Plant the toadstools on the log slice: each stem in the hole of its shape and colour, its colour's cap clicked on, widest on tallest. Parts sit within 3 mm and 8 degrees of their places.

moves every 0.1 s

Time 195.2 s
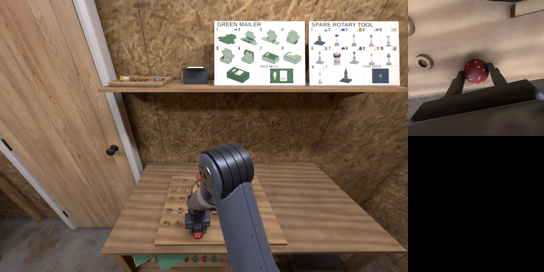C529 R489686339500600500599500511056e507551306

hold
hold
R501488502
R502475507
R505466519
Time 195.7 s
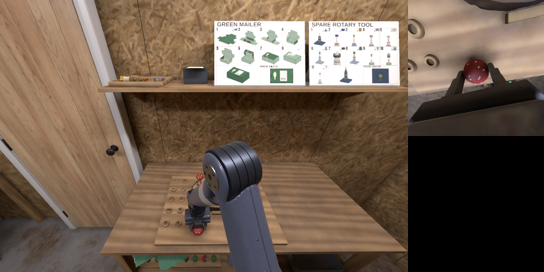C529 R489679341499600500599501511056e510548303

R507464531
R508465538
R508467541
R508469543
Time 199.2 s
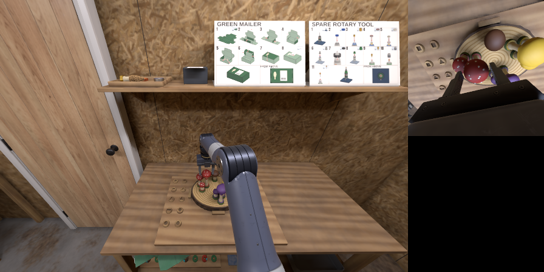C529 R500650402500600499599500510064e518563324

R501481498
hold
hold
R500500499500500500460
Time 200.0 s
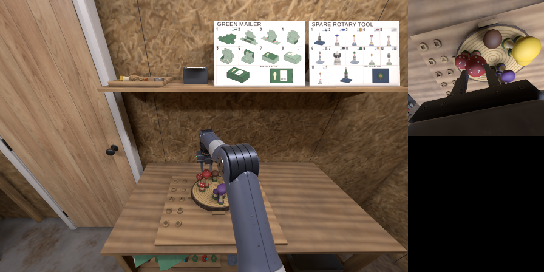C529 R500645402500600499599500510035e519562323

hold
hold
hold
R501500499
R501504499
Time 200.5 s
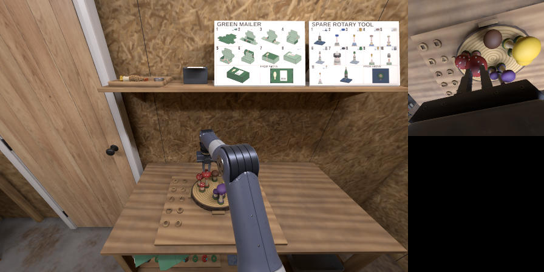C529 R500645402500600499599500510020e519562323

R501508499
R501510499
R501514498
R501514498
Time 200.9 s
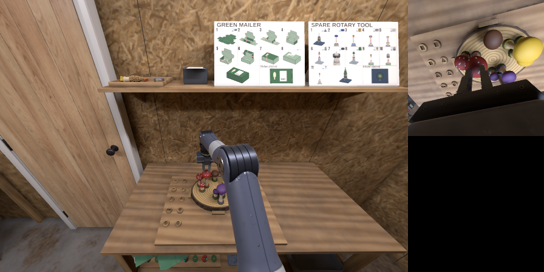C529 R500647402500600500599500510020e518562324

hold
R501507499
R501502499
R500501499
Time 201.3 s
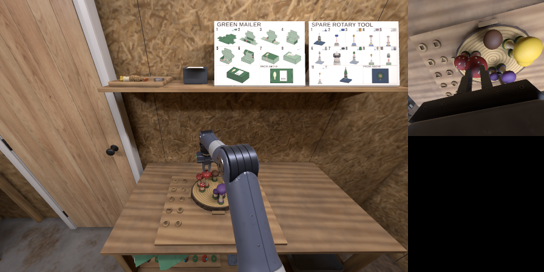C529 R500646402500600499599500510020e519562323

hold
hold
R501501499
R501499499
R501490499
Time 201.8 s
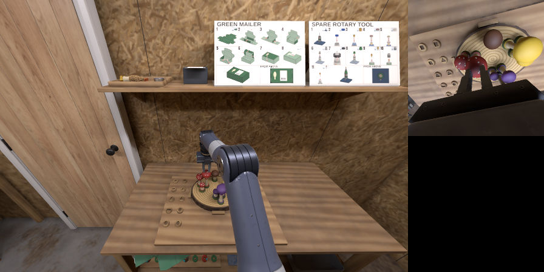C529 R500646402500600499599500510020e519562323

R501479497500500500540
R504468489500501500540
R507463480500502500540
R511464472500502500540
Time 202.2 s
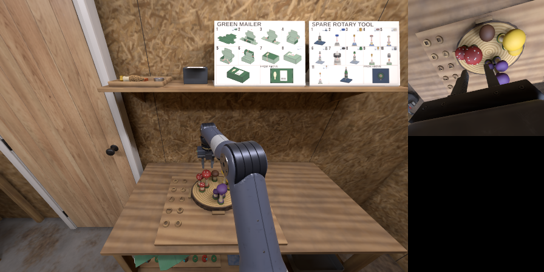C529 R502632396500600499600500508043e520556317

R513468466500503500540
R514472463500503500540
R515474461500503500540
R515477462500503500540
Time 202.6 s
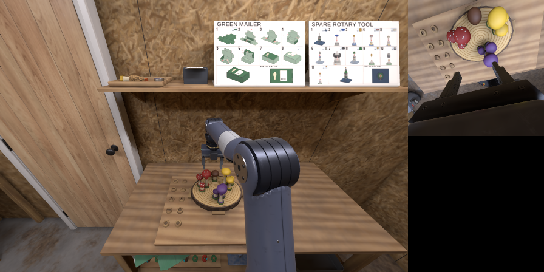C529 R508620380500600500600500504079e525544301

R514478462500503500536
R511483469
R509488478
R505495489
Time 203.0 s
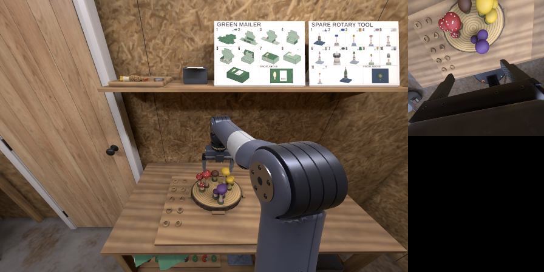C529 R512614369500600500600500502110e528538287

R502499496
hold
hold
hold
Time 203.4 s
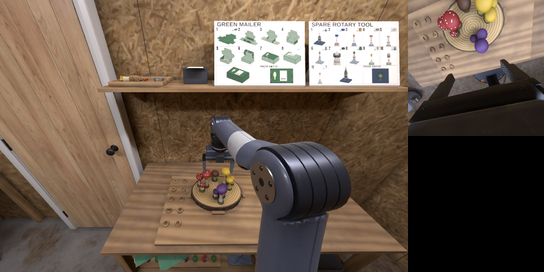C529 R512614368500600500600500502110e528537287

hold
hold
hold
hold
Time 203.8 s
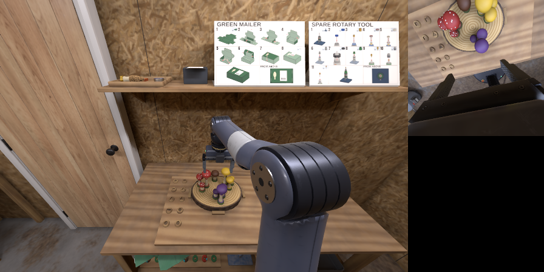C529 R512614368500600500600500502110e528537287

done
